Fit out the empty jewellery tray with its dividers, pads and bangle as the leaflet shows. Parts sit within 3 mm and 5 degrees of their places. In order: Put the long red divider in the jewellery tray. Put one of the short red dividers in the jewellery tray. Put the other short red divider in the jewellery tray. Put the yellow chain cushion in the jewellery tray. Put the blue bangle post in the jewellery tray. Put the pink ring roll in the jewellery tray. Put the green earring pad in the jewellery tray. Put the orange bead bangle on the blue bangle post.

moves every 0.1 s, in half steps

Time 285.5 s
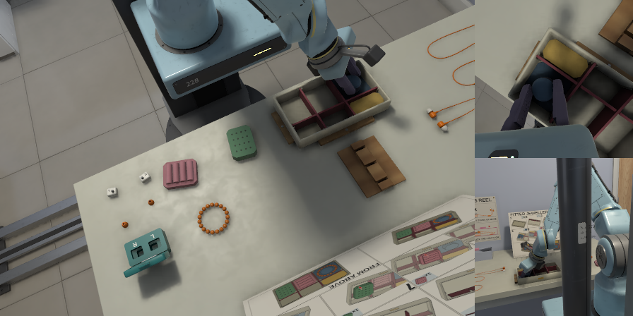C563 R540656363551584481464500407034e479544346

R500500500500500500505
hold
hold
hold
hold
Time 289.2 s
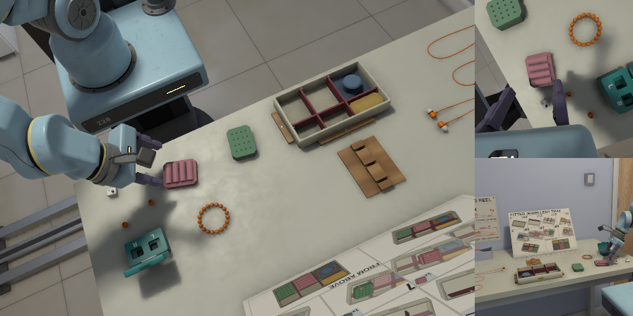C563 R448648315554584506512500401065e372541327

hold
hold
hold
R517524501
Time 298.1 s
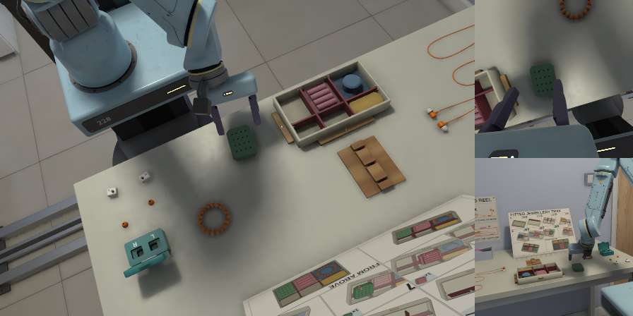C563 R476647337513584447403500475059e439531345

hold
R499522498519500504500
R501544497537500509500
R502550492533498507500
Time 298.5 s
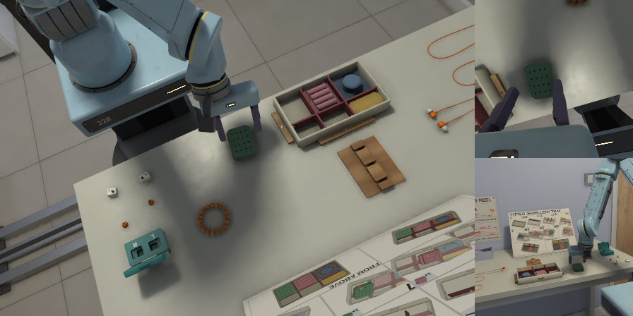C563 R476653337509592462403499475059e437534340

R503542491519498504500
R503526493
R505510497503500501485e502512484
Re497506492
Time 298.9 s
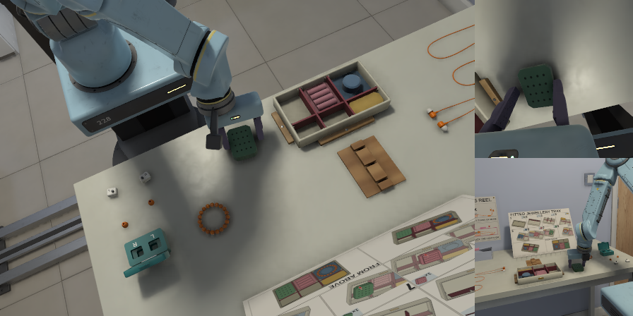C563 R477658336508594467403500475053e437539333

hold
hold
hold
R500500500500500500493
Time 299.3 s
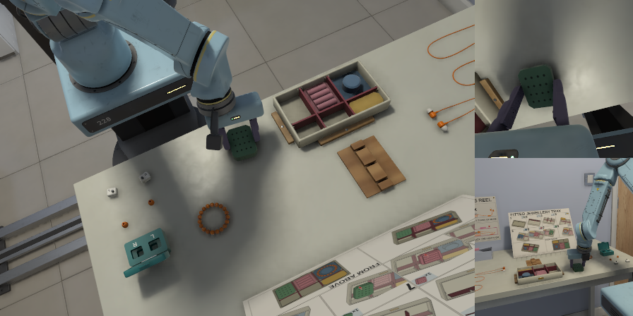C563 R477658336508594467403500475049e437539333

R500500500500500500504
hold
hold
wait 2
R501474502499500498500
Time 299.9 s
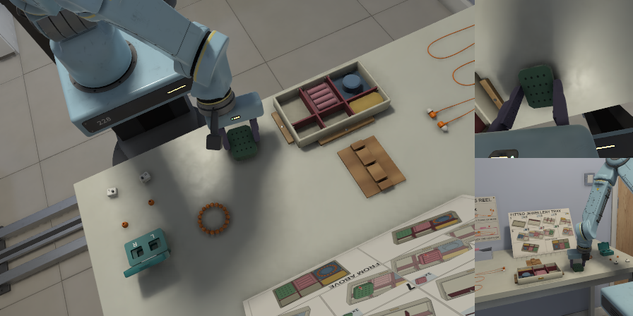C563 R477658336508594467403500475049e437539333

R508448504499498498500
R527438515498494497500
R551444526499490496500e495470542
R569464538498488494500e517490525
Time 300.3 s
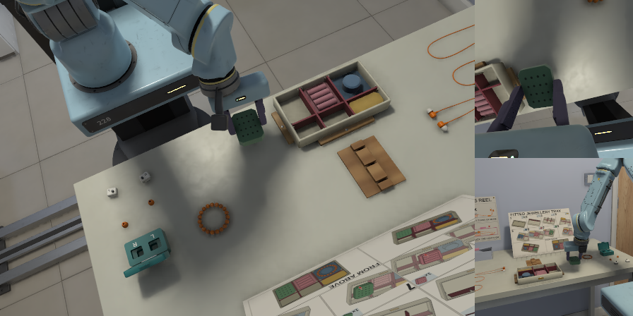C563 R483646339512594467404502471049e433530342

R579484543498488494500e541510514
R583502545498488494500e555522507
R578510541497488495500e557528503
R561518534498492497500e552530499
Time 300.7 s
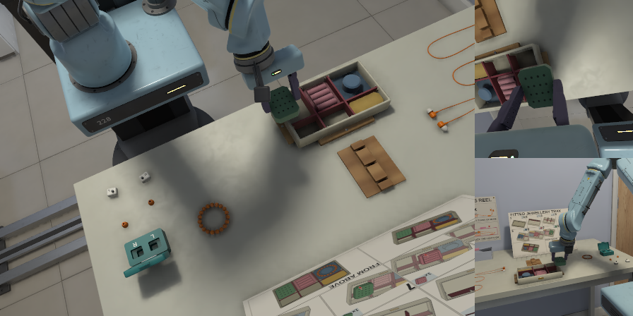C563 R500645348519592466408505462049e444534344

R541524521501496497500
R518516509501498497500
R505506504
hold
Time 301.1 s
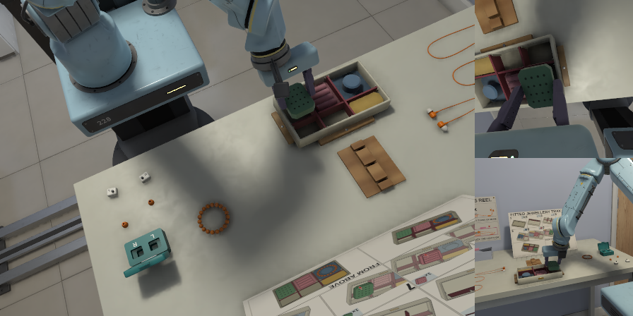C563 R506649351520592467408506460049e449538344

hold
hold
R500504500
R500508500501498502500
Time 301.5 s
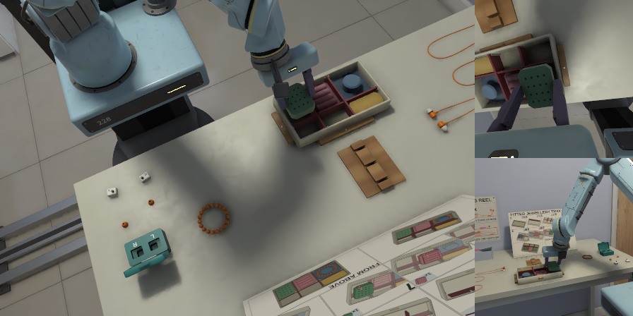C563 R506649352520592467409506460049e450538344

R498508501
R498508501
R497506502
R494504502501500502500
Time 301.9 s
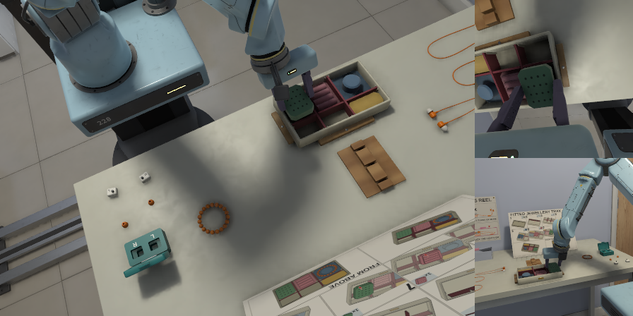C563 R505651352520592468409506459049e451539343

R496502501502500506500
R500504500504500509500
R503506501504500509500
R502506499503500508500
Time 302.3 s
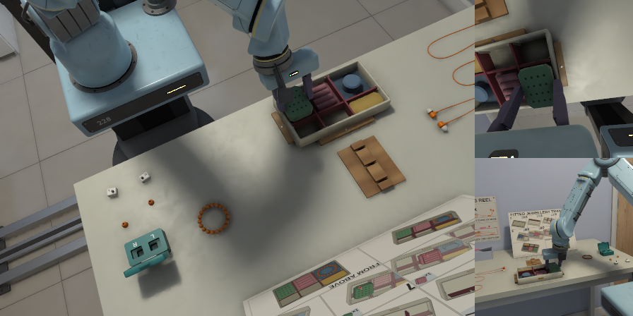C563 R505652352514594470409501459049e451540342

R502508499
R500510500
R500506500
hold
R500500500
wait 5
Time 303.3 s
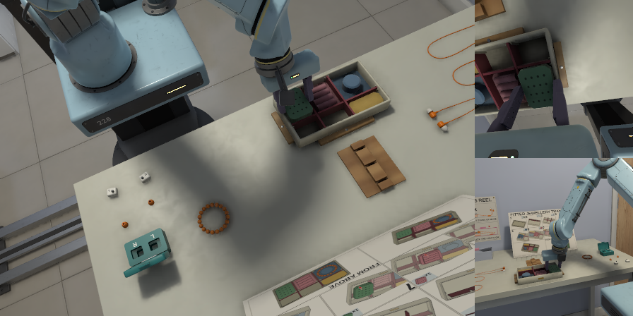C563 R505653352513594470409500459049e453541342

R500500500500500500510
R500500500500500500505
hold
hold
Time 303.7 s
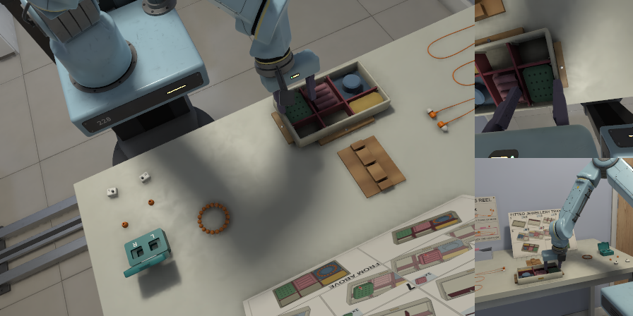C563 R505653352513594470409500459054e453541342

hold
R499498498
hold
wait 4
R497498499
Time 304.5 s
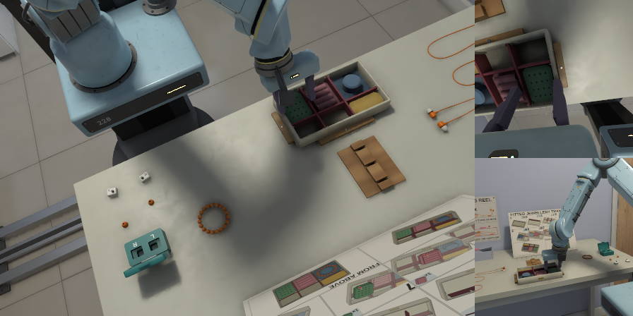C563 R505653352513594470409500459054e452541342

hold
hold
hold
R487480487497502499500
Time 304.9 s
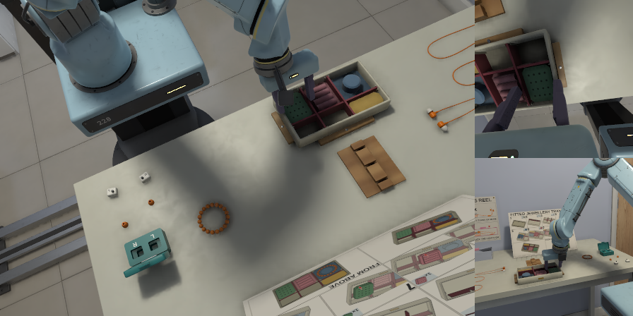C563 R505653352513594470409500459054e452541342

R471460471494502499500
R452460453493502497500
R437474434492502496515e433466497
R427486424491504497500e435476488
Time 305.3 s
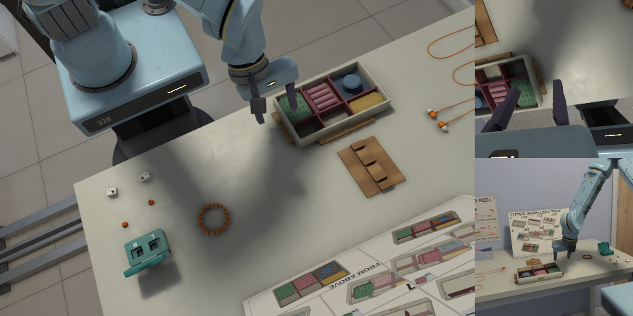C563 R493645340515592464408500461060e440533343

R426494425489504498500e442482488
R428500425488504496500e448488487
R426502425488504496500e447492482
R426506425488504496500e446498476
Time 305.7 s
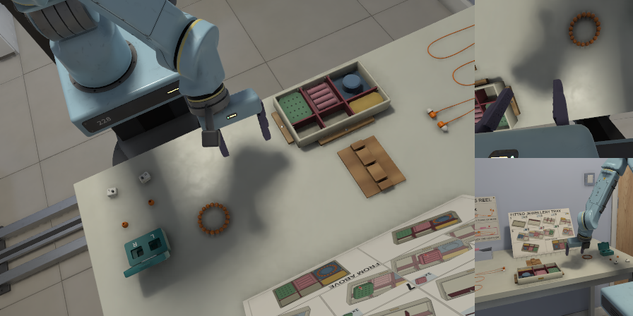C563 R479645325516589457407499464069e428530340

R427508424488504496500e444504470
R431512421489504498500e445512465
R434516424491504497500e446518459
R452524436493502497500e458526456
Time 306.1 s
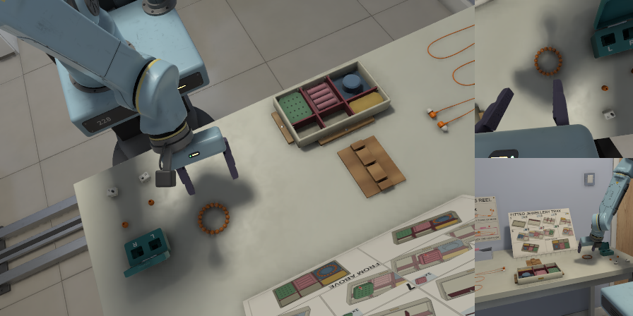C563 R463648307517584449406499467069e416532333

R472526451494502499500e474530457
R489518473e489522473
Re498508489
R500500500
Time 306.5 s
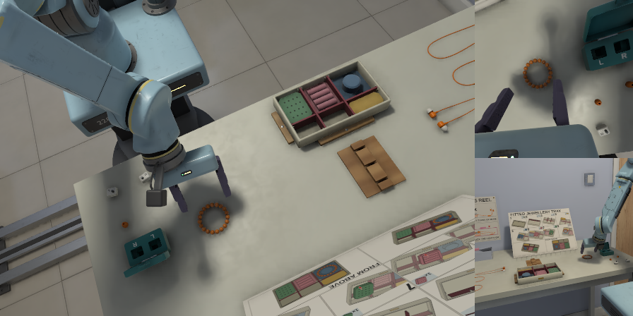C563 R461651302517583448406499467069e412537327

hold
R501504497
R507520486
R512536475499498498500
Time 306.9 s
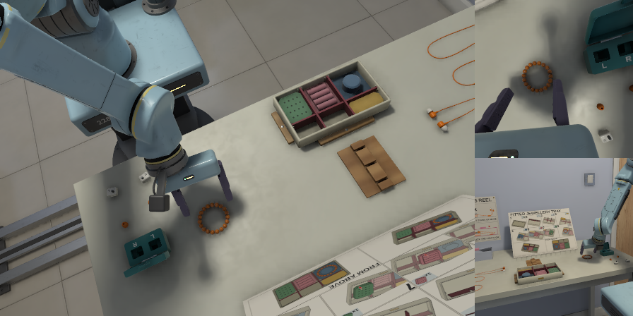C563 R462654300517583448406499467069e413538324

R511540473
R507532478
R507520488
R506508498
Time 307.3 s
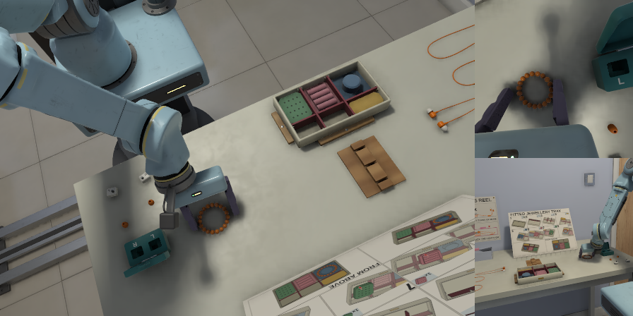C563 R463660296518583447406499466069e414546318

R504500502
hold
R500500500500500500485
hold
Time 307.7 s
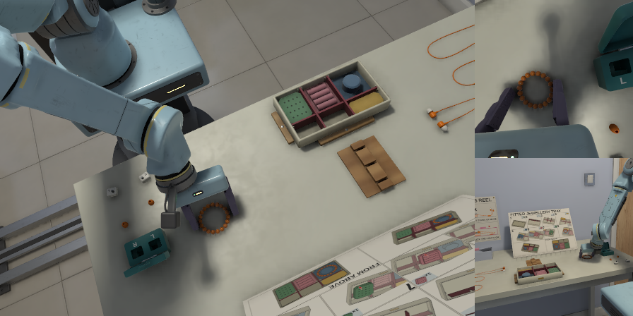C563 R464660296518583447406499466061e414546317

hold
hold
hold
R500500500500500500492
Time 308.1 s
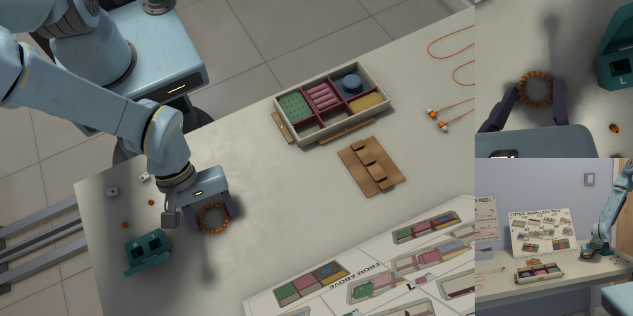C563 R464660296518583447406499466060e414546317

hold
hold
R505472504500496500500
R515446512500492500500
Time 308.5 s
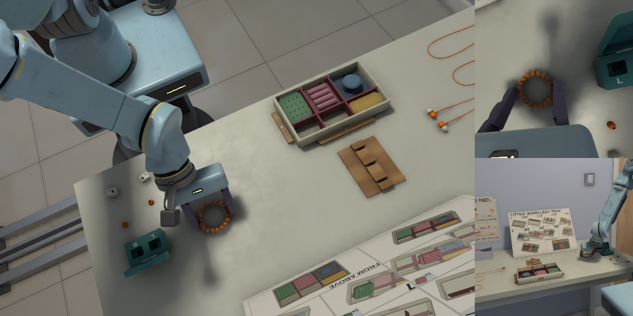C563 R464658296519583448406499465060e414544319

R539444534500486500500
R563458552500480500500
R576470563500478500500
R579480568500476500500e541490525
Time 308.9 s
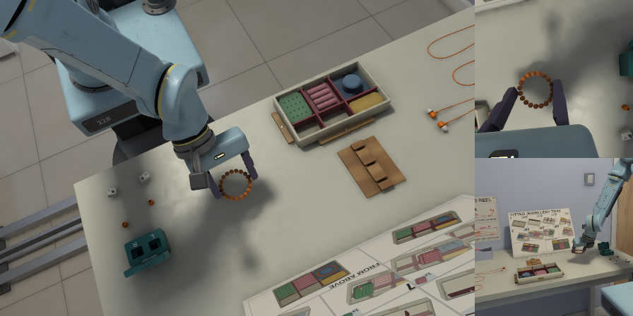C563 R478647308527583451413499451060e420535330

R581490566500474500500e542500515
R581494566502472499500e545504513
R583496570502472499500e549506513
R582498568500472500500e548510511
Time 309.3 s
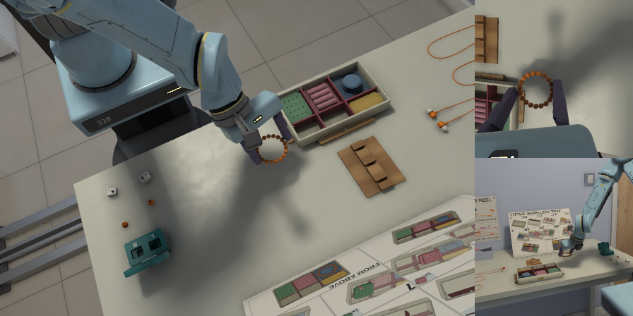C563 R495646323536583458424500434060e430536333

R582500568500470500500e550514510
R583500570500470500500e551516512
R583502570502472499500
R580502569502472499500
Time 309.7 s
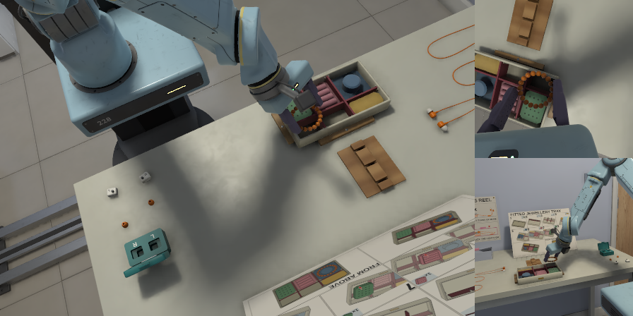C563 R513646338544583467441500420060e442539336

R580504569500472500500
R580506569499474498500e555526514
R579508568502476499500e553530510
R575510565502478499500e555530514
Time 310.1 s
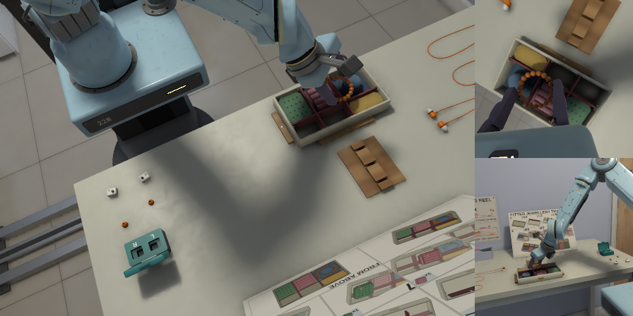C563 R531648353550583476457500410060e454545339

R559514552500484500500e547528512
R542516537500488500500
R522512519
hold
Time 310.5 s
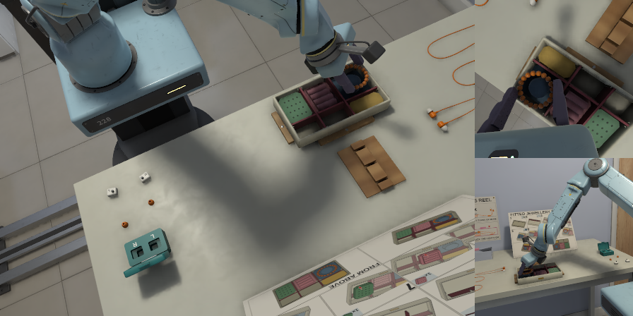C563 R538651360551583480463500407060e462550341

hold
hold
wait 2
R500502500
R500506500
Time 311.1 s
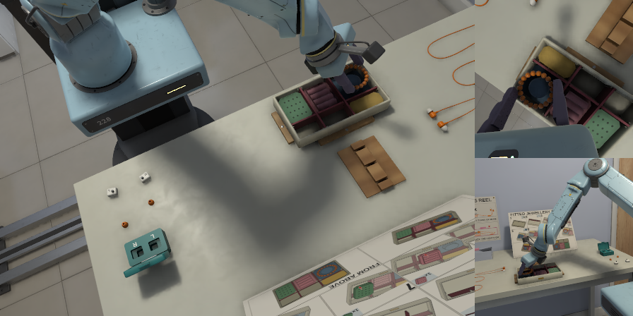C563 R538651360551583480463500407060e462550341

R499508498
R499506498499500498500
R500508500
R498510501
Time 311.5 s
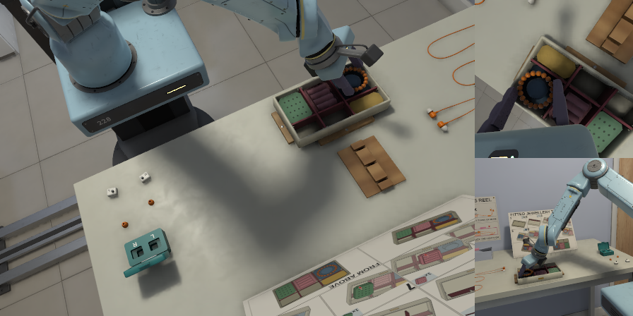C563 R538653360552583479463500407060e463551340

hold
R500502500
hold
hold
R500500500500500500510
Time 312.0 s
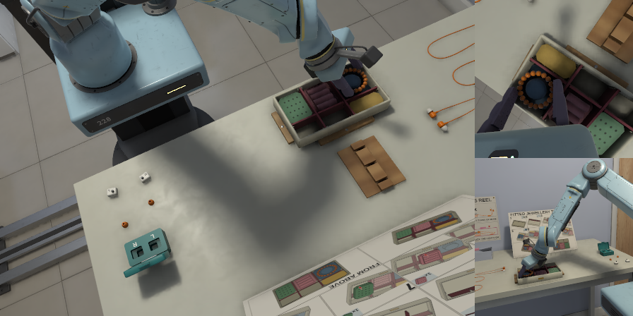C563 R538653360552583479463500407060e463552340

R500500500500500500504
hold
hold
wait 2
R498468501
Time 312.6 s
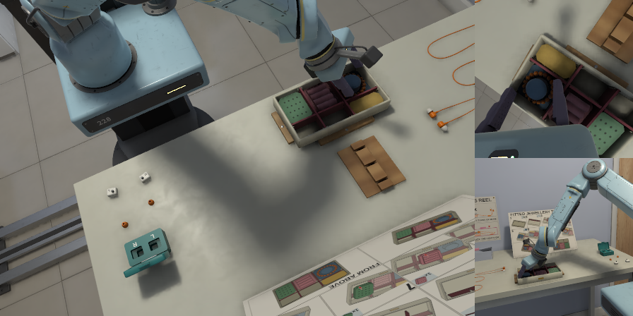C563 R538653360552583479463500407064e463552340

R497434502
R491408504e450432533
R486402504500500500508e441430534
R484410506
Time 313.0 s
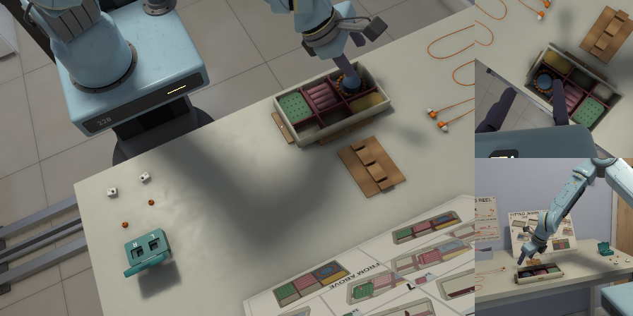C563 R537639361552583479463500407064e453539347

R490432507
R495464503
hold
hold
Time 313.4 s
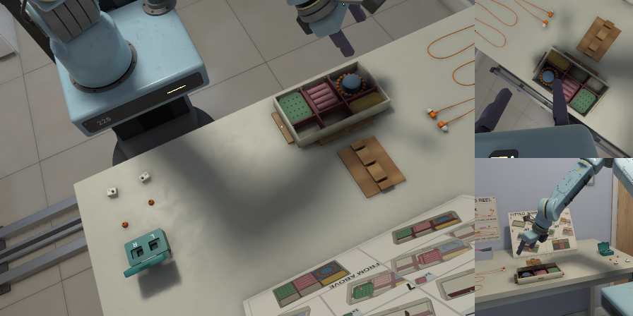C563 R534626362552583479463500407072e448532351

hold
hold
hold
hold
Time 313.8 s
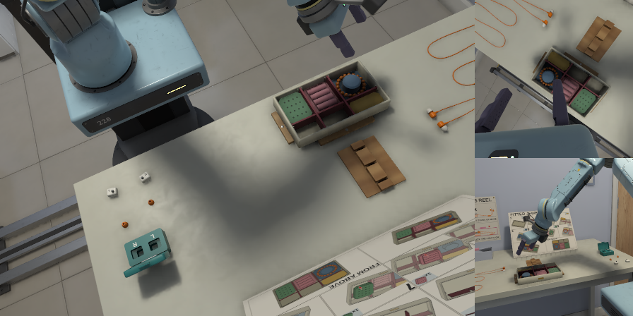C563 R534627362552583479463500407072e448533351

hold
hold
hold
hold
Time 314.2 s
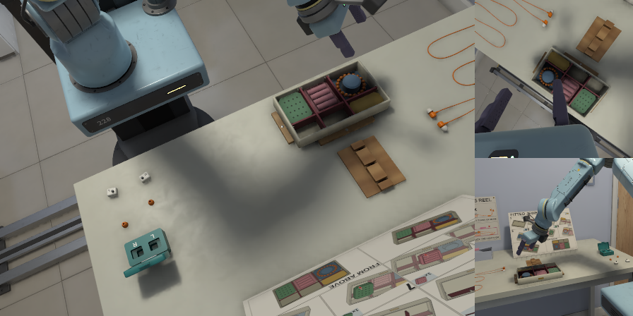C563 R534627362552583479463500407072e448533351

done
